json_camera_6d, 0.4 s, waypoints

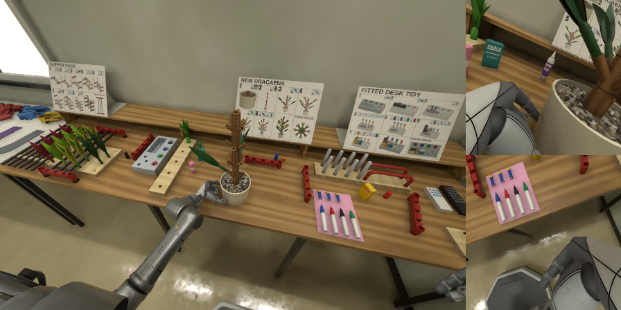R 435 276 354, -81 53 25, 47 33 82, 14, tips 15 29 134, 16 72 136, 7 47 80, -11 44 71. L -40 176 809, 83 29 47, 17 68 -71, 44, tips 12 -12 134, 14 -98 135, 7 -47 73, -10 -45 65. Base. Camera 714, 0 -73 -69
{"right": {"position": [0.435, 0.276, 0.354], "rotation": [-0.351, -0.784, 0.511, 0.465, 0.328, 0.822], "gripper": 0.014, "thumb": [0.015, 0.029, 0.134], "index": [0.016, 0.072, 0.136], "middle": [0.007, 0.047, 0.080], "ring": [-0.011, 0.044, 0.071]}, "left": {"position": [-0.040, 0.176, 0.809], "rotation": [0.524, -0.677, -0.517, 0.172, 0.679, -0.714], "gripper": 0.044, "thumb": [0.012, -0.012, 0.134], "index": [0.014, -0.098, 0.135], "middle": [0.007, -0.047, 0.073], "ring": [-0.010, -0.045, 0.065]}, "base": [0.000, 0.000, 0.000]}

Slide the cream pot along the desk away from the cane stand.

{"right": {"position": [0.436, 0.277, 0.354], "rotation": [-0.351, -0.785, 0.511, 0.465, 0.328, 0.823], "gripper": 0.014, "thumb": [0.016, 0.029, 0.134], "index": [0.017, 0.073, 0.135], "middle": [0.007, 0.047, 0.080], "ring": [-0.011, 0.044, 0.071]}, "left": {"position": [-0.004, 0.183, 0.801], "rotation": [0.521, -0.674, -0.524, 0.158, 0.679, -0.717], "gripper": 0.029, "thumb": [0.008, -0.013, 0.133], "index": [0.017, -0.088, 0.136], "middle": [0.007, -0.047, 0.073], "ring": [-0.010, -0.045, 0.065]}, "base": [0.000, 0.000, 0.001]}
